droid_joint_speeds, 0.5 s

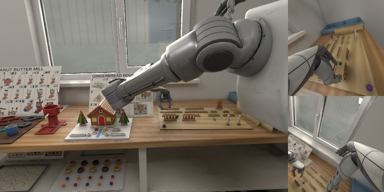R joints 97 57 -41 109 -103 93 -106, 539 -54 1395, 17 28 -94, 98 4 19, 104, tips 9 -10 133, 25 112 135, 7 113 135, -11 113 131. L joints 42 47 -35 92 97 -77 -27, 613 203 939, -30 -13 -95, -33 94 -3, 22, tips 14 -24 134, 17 -78 135, 6 -47 80, -11 -43 71. Torso joints 789. Base. Camera -309 477 1281, 95 -15 -27, -16 -99 -2

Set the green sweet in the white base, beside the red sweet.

[0.00, 0.00, 0.00, 0.00, 0.00, 0.00, 0.00, 0.00, 0.000, 0.000, 0.000, 0.000, 0.000, 0.000, 0.000, 0.000, 0.000, 0.000, 0.000, 0.000, 0.35, -0.40, -0.18, -0.59, 0.10, -0.40, -0.61, 0.78, 0.000, 0.000, 0.000, 0.000, 0.000, 0.000, 0.000, 0.000, 0.000, 0.000, 0.000, 0.000, 0.000, 0.000, 0.000, 0.000]
